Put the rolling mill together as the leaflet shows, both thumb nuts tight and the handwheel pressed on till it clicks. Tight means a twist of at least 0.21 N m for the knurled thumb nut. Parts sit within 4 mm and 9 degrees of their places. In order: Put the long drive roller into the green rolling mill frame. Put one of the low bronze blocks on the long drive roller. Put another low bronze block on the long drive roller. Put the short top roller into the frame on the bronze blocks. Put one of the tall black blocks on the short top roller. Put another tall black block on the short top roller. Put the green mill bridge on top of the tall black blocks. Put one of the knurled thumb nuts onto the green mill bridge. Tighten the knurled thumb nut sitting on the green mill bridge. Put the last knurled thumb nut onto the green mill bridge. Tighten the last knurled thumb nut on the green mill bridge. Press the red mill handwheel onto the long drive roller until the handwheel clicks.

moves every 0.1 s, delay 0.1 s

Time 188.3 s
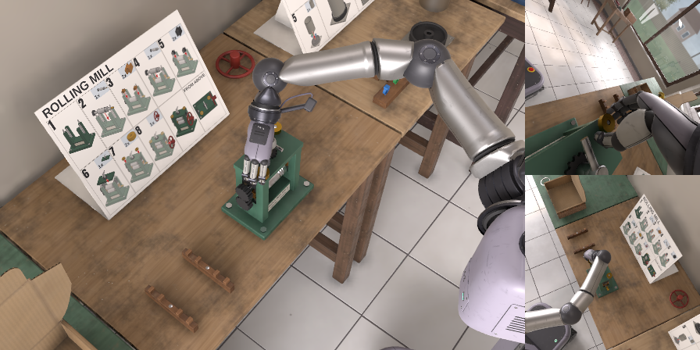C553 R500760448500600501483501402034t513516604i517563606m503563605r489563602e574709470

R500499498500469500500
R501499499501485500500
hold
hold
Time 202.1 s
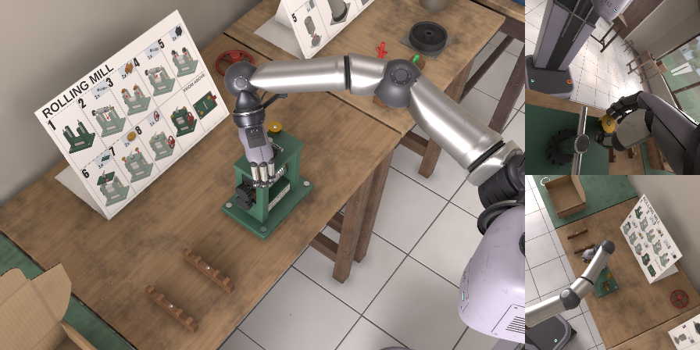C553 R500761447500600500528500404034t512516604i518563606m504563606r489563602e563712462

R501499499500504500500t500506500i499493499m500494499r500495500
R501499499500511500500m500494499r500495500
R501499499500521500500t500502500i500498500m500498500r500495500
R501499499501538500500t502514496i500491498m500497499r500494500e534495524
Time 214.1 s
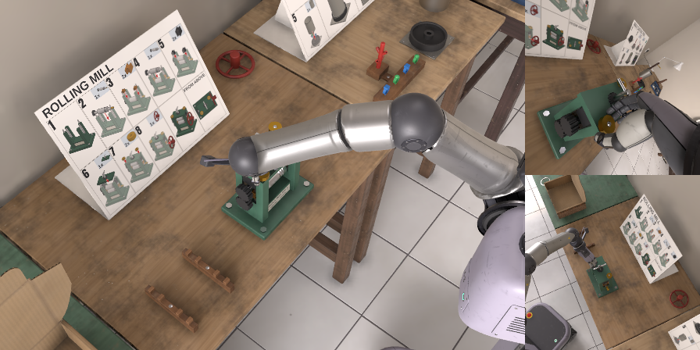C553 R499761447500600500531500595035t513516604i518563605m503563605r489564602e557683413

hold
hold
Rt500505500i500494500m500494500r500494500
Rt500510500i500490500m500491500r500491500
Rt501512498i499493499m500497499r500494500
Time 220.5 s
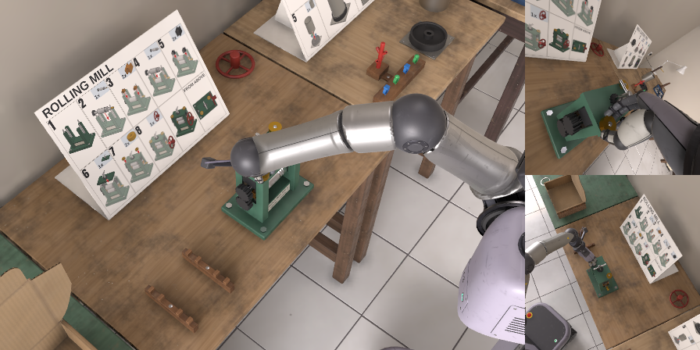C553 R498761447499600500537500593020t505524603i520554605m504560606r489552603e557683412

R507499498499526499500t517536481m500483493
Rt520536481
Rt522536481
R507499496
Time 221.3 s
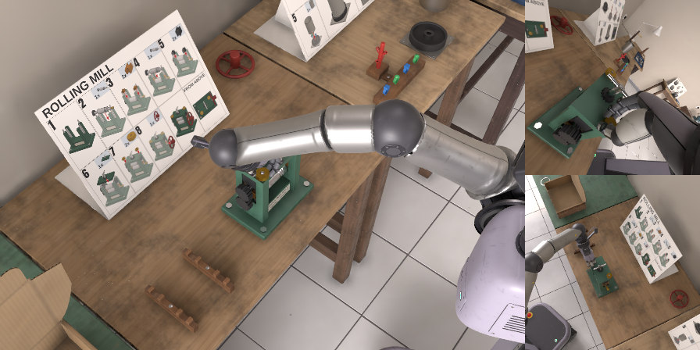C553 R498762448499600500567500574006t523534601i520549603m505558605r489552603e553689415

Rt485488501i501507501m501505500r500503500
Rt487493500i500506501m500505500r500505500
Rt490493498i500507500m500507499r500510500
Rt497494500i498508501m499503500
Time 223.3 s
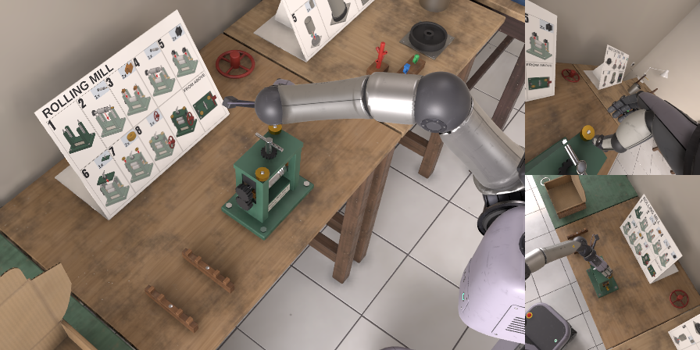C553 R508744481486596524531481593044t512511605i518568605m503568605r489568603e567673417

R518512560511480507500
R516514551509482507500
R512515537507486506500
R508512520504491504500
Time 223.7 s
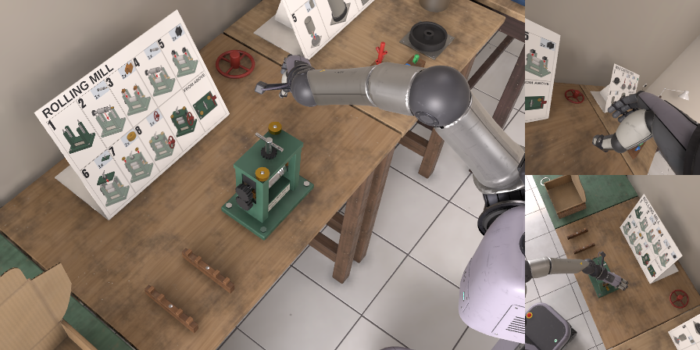C553 R512748500473592530513473595044t512511605i518568605m503568605r489568603e565675418

hold
R501501501501498501500
hold
hold
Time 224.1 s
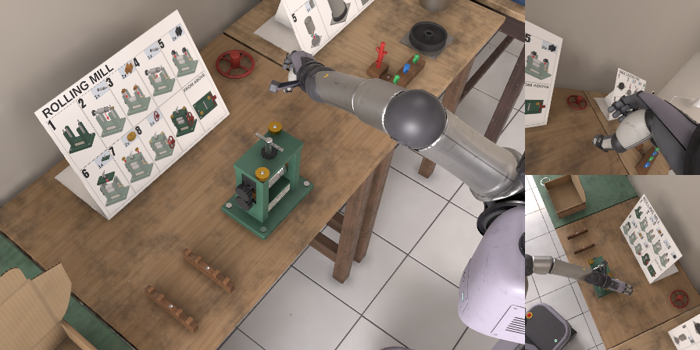C553 R514751506468590530506470595044t512511605i518568605m503568605r489568603e558682413

hold
B503499500
B512495500
B525489500
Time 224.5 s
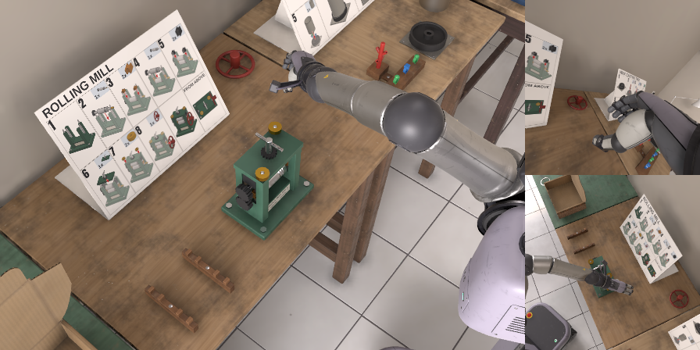C553 R513751506467589530506470595044t512511605i518568605m503568605r489568603e557682413

B538483501
B548478501
B554476501
B556475501
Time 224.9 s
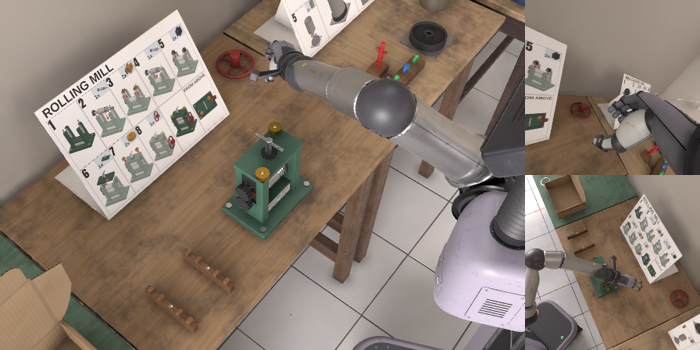C553 R501751515467589530506470595044t512511605i518568605m503568605r489568603e545683423

B554476501
B549478501
B540482500
B529487500
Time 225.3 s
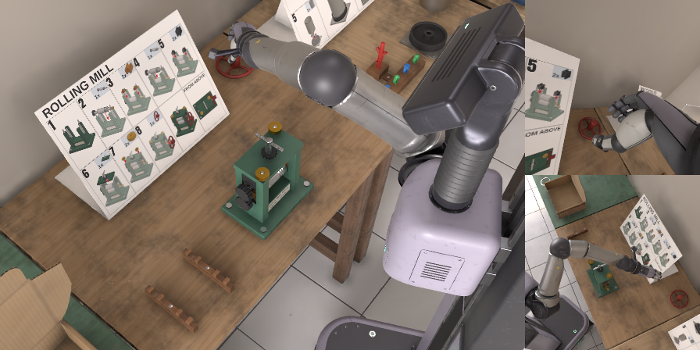C553 R480752531467590530505470595044t512511605i518568605m503568605r489568603e525682438

B516493500
hold
hold
hold
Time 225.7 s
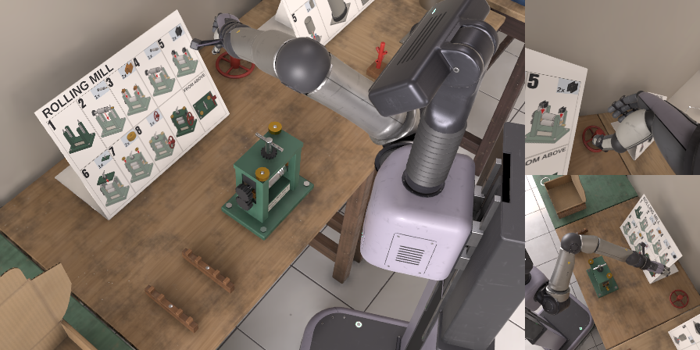C553 R473752536467590530505470595044t512511605i518568605m503568605r489568603e518682443

hold
hold
hold
hold
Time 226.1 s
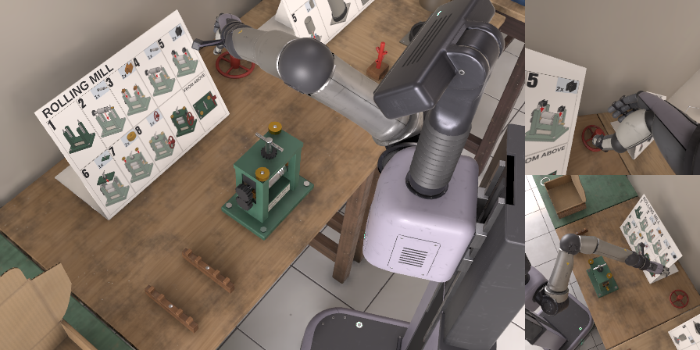C553 R473752536467590530505470595044t512511605i518568605m503568605r489568603e518682443

hold
R503506510498497498500
R506514522496493495500
R509524535493489492500
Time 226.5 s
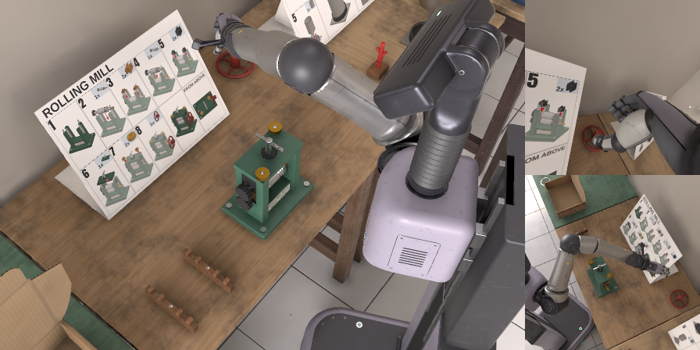C553 R473752537468590529504470595044t512511605i518568605m503568605r489568603e518683444

R511530542492486490500
R512535546491484488500e543499596
R512536548492483488500e559510605
R511537549492483487500e565529601
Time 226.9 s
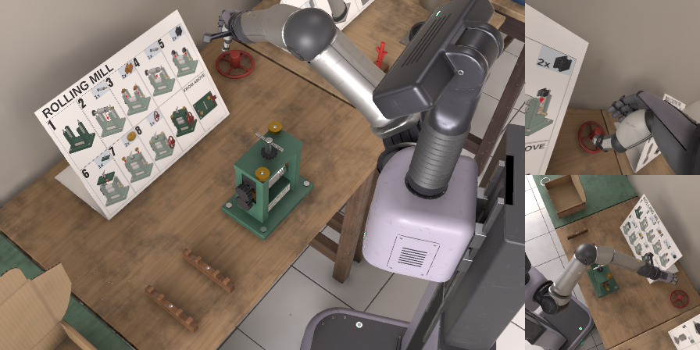C553 R477763550476596517486480597044t512511605i518568605m503568605r489568603e523683468

R511540550493482486500
R511542548493482485500
R511538539494484487500
R510529528496489490500
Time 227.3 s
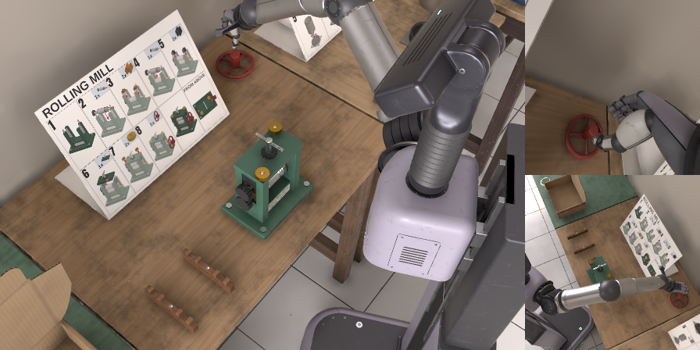C553 R480778567491600504463493592044t512511605i518568605m503568605r489568603e542698501

R506516513498493494500
R503506504500497498500
hold
hold
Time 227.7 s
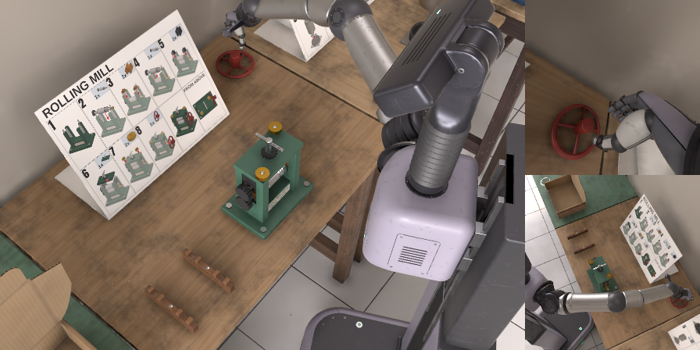C553 R483786575501600500453501588044t512511605i518568605m503568605r489568603e545712507

hold
R497508497
R495517496
R493525496
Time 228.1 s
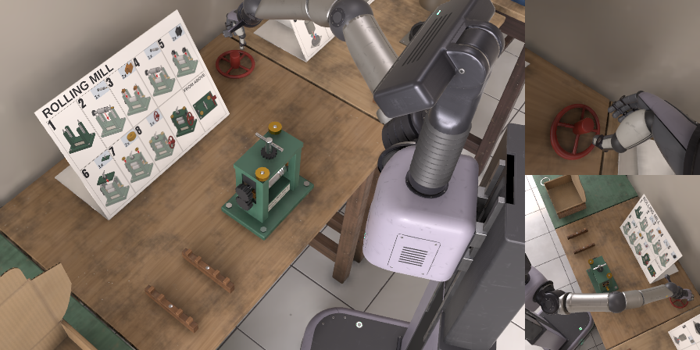C553 R482786575500600500453500588044t512511605i518568605m503568605r489568603e544712507

R494527496
R496526497
R499524498
R500521499
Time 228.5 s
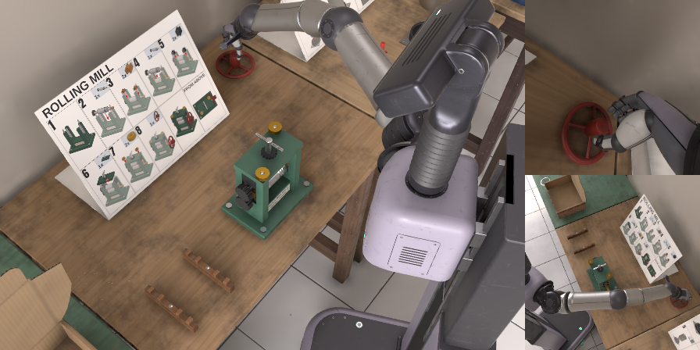C553 R480796574500600500453500588044t512511605i518568605m503568605r489568603e540719506

R500518499
R500512498
hold
hold
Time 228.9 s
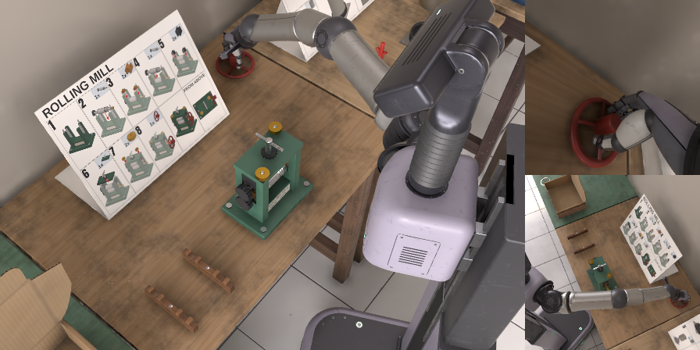C553 R480803574500600500453500588044t512511605i518568605m503568605r489568603e538724506

R501499499
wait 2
Rt500504500i500496500m500496500r500495500
Rt500512500i500488500m500488500r500488500
Rt500512500i500488500m500488500r500488500
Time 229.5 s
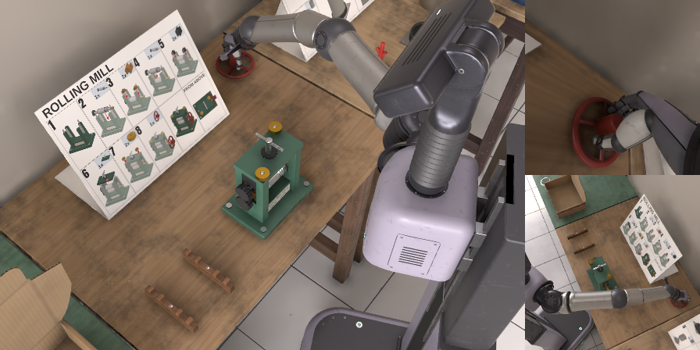C553 R480803574500600500453500588040t512513605i518565605m503566605r489566603e538724506

Rt500511500m500489500r500494499
Rt501509498i500494499m500497499r500494499
Rt502522492i500487496m501494497
Rt504535482i499480491m501490494
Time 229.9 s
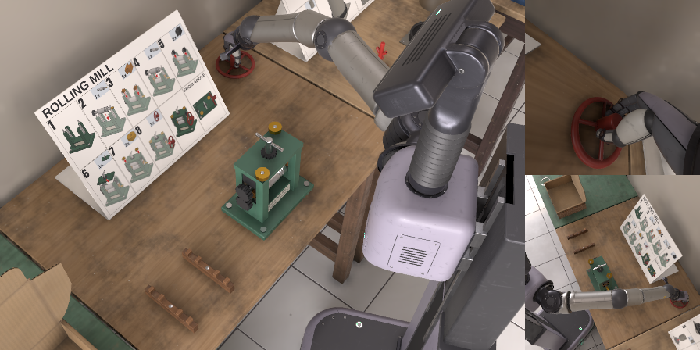C553 R480803574500600500453500588022t513522605i518556606m503557606r489556602e538724506

Rt504533484i499481492m501489495
Rt502526489i499484494m500488496r500497500
Rt502524490
R501496499m501487496
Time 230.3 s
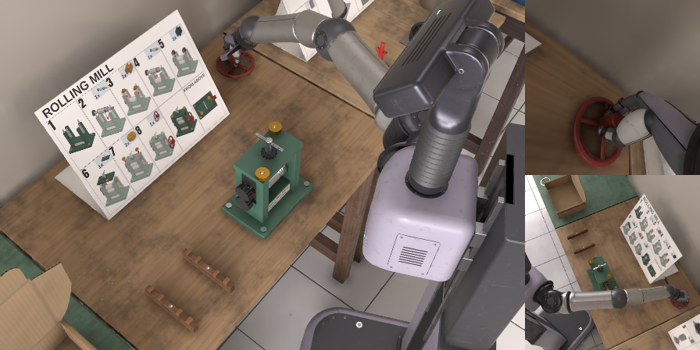C553 R480804574500600500453500588018t513526604i518555605m503558605r489552602e538724506

R501486499499500501500t502523490i499485495m501488496
R501472499497500502500t502522491i499486495
R502452499492501507500
R505439496485501512500t502524490i498485495
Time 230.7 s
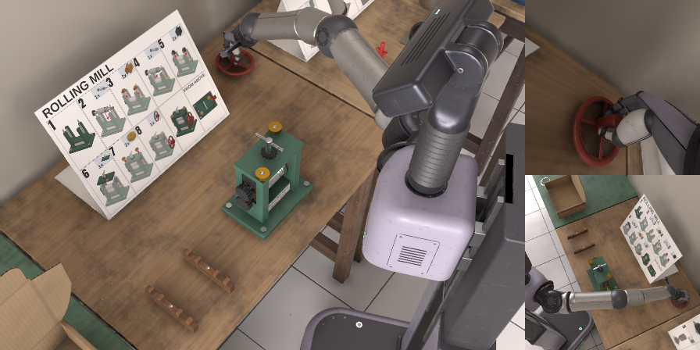C553 R480800574499600499453501588018t513525604i519554605m503558606r489550602e540722506

R516440482478501518500t502526489i498484494m501487495e560479516
R526454465474500521500t502528488i499482494m502485495r500498500e582491516
R530473452474500521500t502527489e592516513
R528488447477500519500t502526489i499483494m501486495e587551506
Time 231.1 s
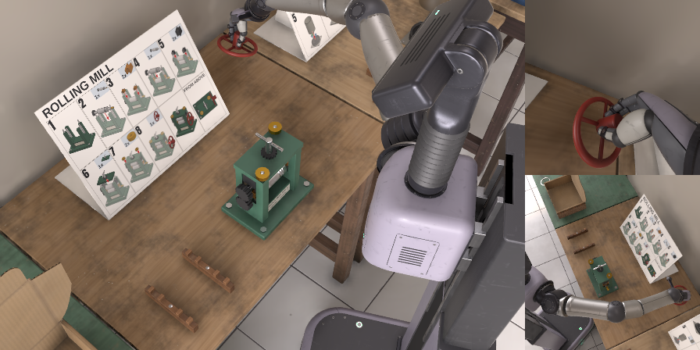C553 R486780567478593472453515587018t513525604i519554605m503558606r489549602e567716513

R524497444479499517500t502523491i498487495m500487495e576580495
R526502440479499517500t503520493i498490496m500489496e565592481
R534503439479501517500t503517494i499491497m501490496e559584468
R540505438479501518500t503515495i499491497m501489495e555571458
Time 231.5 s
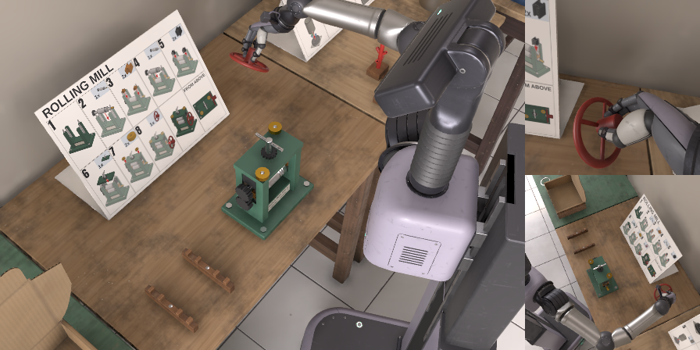C553 R493779549463579451448526581018t512525604i518553605m502558606r489548602e587737512

R540507437478501518500e549560451
R538509436478500518500t502516495e544551446
R535510434478500518500t502519494i499489497m501489496e544535444
R534510433478500518500t502523492i499488496m502488496e546515446
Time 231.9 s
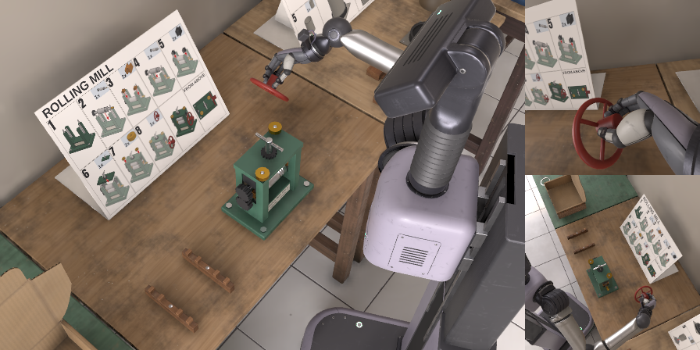C553 R507781527447553434443535574018t513524604i518553605m502557606r489548602e605760496

R533510433478500518500e547498448
R531511433478500518500t503522492e545483455
R526510439479500517500t503520493i498489496e538470469
R518508451483501513500e527469483
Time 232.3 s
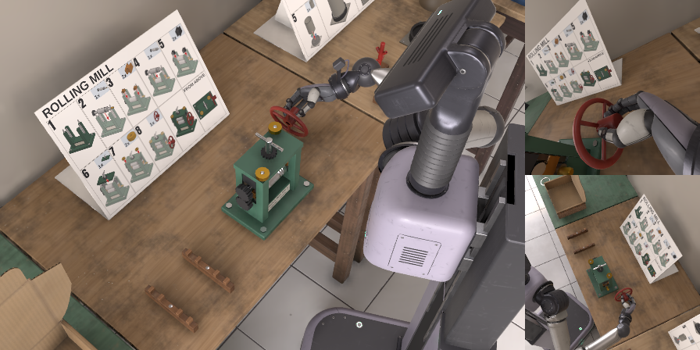C553 R519784503439522424434540564018t511525604i519553605m504558606r489548602e622763478

R510505466488501509500t504518494i499490497m500488495e515477493
R504503482i499491497e507489497
R501501492497500502500e502496500
Rm501489496
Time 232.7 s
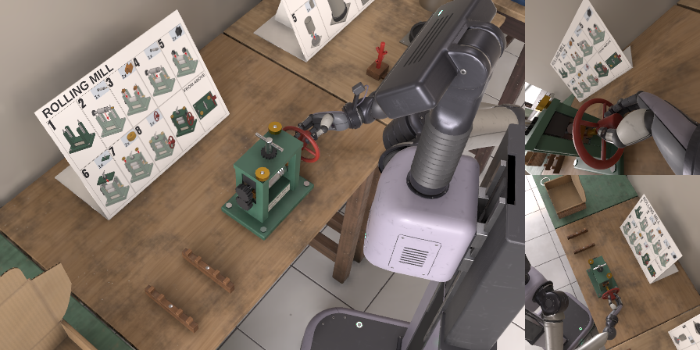C553 R524785490437501422430542558018t512524604i518553605m503557606r489548602e630754474

R499499499
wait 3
R499499499
hold
hold
R496500496498502501500e500500500
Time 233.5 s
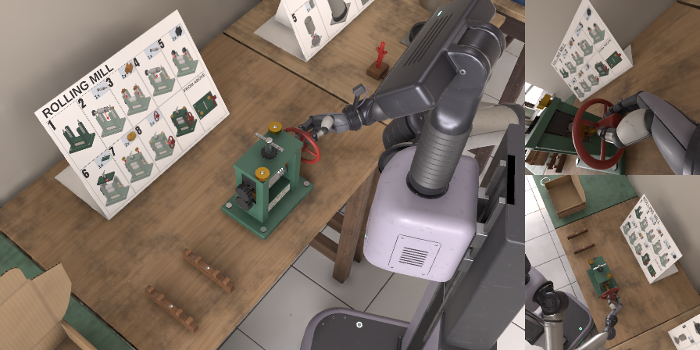C553 R524786489437500422429542557018t513524604i517553605m502557606r489548602e630754474

R494501492497504502500e500500499
R492501490497504502500e500499500
R493500490e500497502
R493500491499501501500e499496505
